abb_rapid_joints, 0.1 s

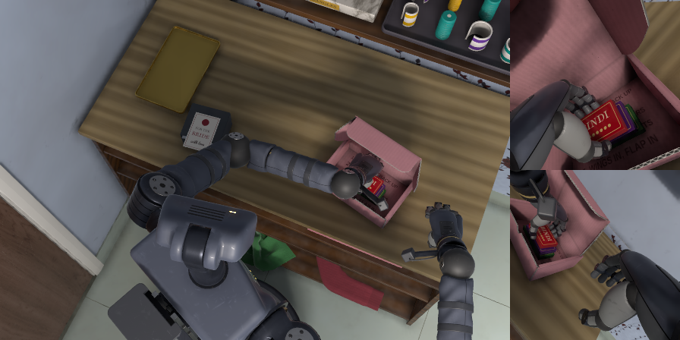R joints 66 65 -66 107 85 -48 -5, 554 -226 177, 12 12 -99, 71 69 17, 52, tips 15 13 124, 21 80 125, 4 81 125, -12 81 121, -28 83 109. L joints 52 11 -67 91 13 -92 73, 579 -4 58, 7 1 -100, -98 -17 -7, 50, tips 14 -12 124, 21 -77 125, 4 -77 125, -13 -77 121, -28 -73 109. Torso joints 665. Base. Camera -53 -334 1749, 23 31 -92, 74 -67 -4
T_ROB_R: MoveAbsJ [65.8,64.6,-66.0,107.3,84.8,-48.1,-5.4], vmax, fine, tool0;
T_ROB_R: g_MoveTo 52.1;
T_ROB_R: Set_thumb [14.8,13.4,124.4];
T_ROB_R: Set_index [21.3,80.3,125.3];
T_ROB_R: Set_middle [4.0,80.6,125.3];
T_ROB_R: Set_ring [-12.5,80.7,121.3];
T_ROB_R: Set_little [-27.6,83.1,109.4];
T_ROB_L: MoveAbsJ [52.4,10.9,-67.3,91.3,12.5,-91.9,73.1], vmax, fine, tool0;
T_ROB_L: g_MoveTo 50.0;
T_ROB_L: Set_thumb [14.5,-12.1,124.0];
T_ROB_L: Set_index [20.9,-77.0,125.4];
T_ROB_L: Set_middle [3.7,-77.3,125.4];
T_ROB_L: Set_ring [-13.0,-77.1,121.2];
T_ROB_L: Set_little [-27.6,-73.3,109.1];
Set_torso [665.3];
Set_base [0.0,0.0,0.0];

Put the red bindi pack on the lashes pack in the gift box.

T_ROB_R: MoveAbsJ [65.8,64.6,-66.0,107.2,84.8,-48.1,-5.5], vmax, fine, tool0;
T_ROB_R: g_MoveTo 52.6;
T_ROB_R: Set_thumb [14.9,13.0,124.4];
T_ROB_R: Set_index [21.4,81.0,125.2];
T_ROB_R: Set_middle [4.0,80.5,125.2];
T_ROB_R: Set_ring [-12.5,80.5,121.3];
T_ROB_R: Set_little [-27.6,83.1,108.6];
T_ROB_L: MoveAbsJ [51.7,11.1,-67.6,90.9,11.9,-90.9,73.4], vmax, fine, tool0;
T_ROB_L: g_MoveTo 35.6;
T_ROB_L: Set_thumb [14.5,-15.1,124.0];
T_ROB_L: Set_index [20.9,-75.0,125.4];
T_ROB_L: Set_middle [3.7,-76.3,125.4];
T_ROB_L: Set_ring [-12.6,-75.4,121.7];
T_ROB_L: Set_little [-27.5,-73.7,109.1];
